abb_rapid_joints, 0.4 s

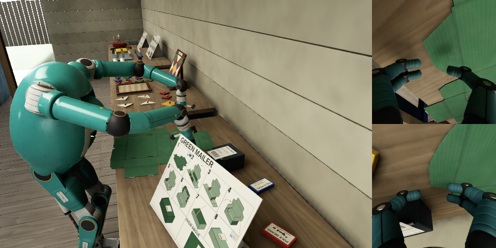R joints 85 38 -71 71 72 -64 -46, 630 -76 825, 28 17 -94, -17 98 13, 45, tips 0 -32 130, 12 31 131, -12 31 131. L joints 81 57 -74 72 94 -75 104, 559 272 807, -5 -10 -99, -28 -95 11, 45, tips 0 32 130, 12 -30 131, -12 -30 131. Torso joints 456. Base. Camera 618 -1216 1500, -2 91 -42, 100 0 -3
T_ROB_R: MoveAbsJ [85.1,37.6,-70.6,70.9,72.3,-64.4,-46.1], vmax, fine, tool0;
T_ROB_R: g_MoveTo 45.2;
T_ROB_R: Set_thumb [0.0,-31.8,129.7];
T_ROB_R: Set_index [11.5,30.5,130.8];
T_ROB_R: Set_middle [-11.5,30.5,130.8];
T_ROB_L: MoveAbsJ [80.6,56.9,-73.5,71.6,93.6,-75.4,103.7], vmax, fine, tool0;
T_ROB_L: g_MoveTo 45.1;
T_ROB_L: Set_thumb [0.0,31.8,129.6];
T_ROB_L: Set_index [11.5,-30.3,130.7];
T_ROB_L: Set_middle [-11.5,-30.3,130.7];
Set_torso [455.8];
Set_base [0.0,0.0,0.0];

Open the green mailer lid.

T_ROB_R: MoveAbsJ [84.7,36.6,-71.2,69.0,72.2,-62.9,-46.9], vmax, fine, tool0;
T_ROB_R: g_MoveTo 45.6;
T_ROB_R: Set_thumb [0.0,-31.2,129.8];
T_ROB_R: Set_index [11.5,30.8,130.8];
T_ROB_R: Set_middle [-11.5,30.8,130.8];
T_ROB_L: MoveAbsJ [80.6,57.0,-73.6,71.8,93.4,-75.3,103.9], vmax, fine, tool0;
T_ROB_L: g_MoveTo 45.7;
T_ROB_L: Set_thumb [0.0,31.8,129.5];
T_ROB_L: Set_index [11.5,-29.9,130.9];
T_ROB_L: Set_middle [-11.5,-29.9,130.9];
Set_base [-0.1,-0.3,0.0];
